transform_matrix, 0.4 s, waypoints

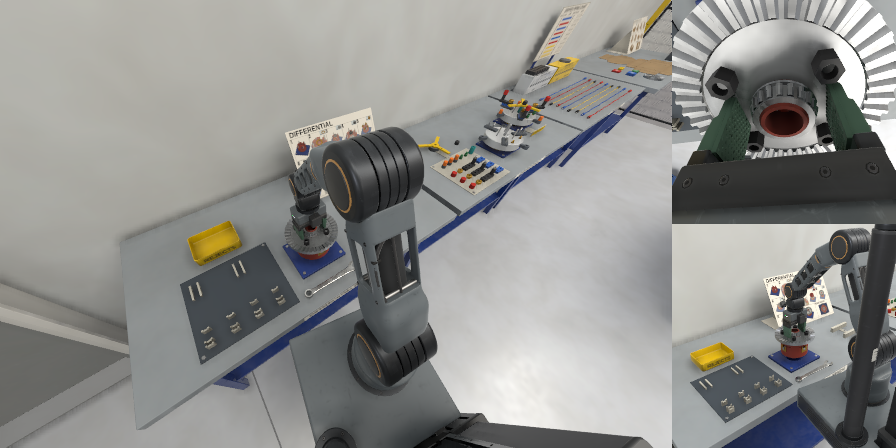R 462 35 988, 0 0 -100, 21 -98 0, 72. Base. Camera 10 137 1564, 58 -25 -77, -39 -92 0
matrix: 0.979 0.206 0.000 0.462 0.206 -0.979 0.001 0.035 0.000 -0.001 -1.000 0.988; gripper: 0.072
base: 0.000 0.000 0.000

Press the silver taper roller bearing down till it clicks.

matrix: 0.979 0.205 -0.001 0.455 0.205 -0.979 0.001 0.034 -0.001 -0.001 -1.000 1.025
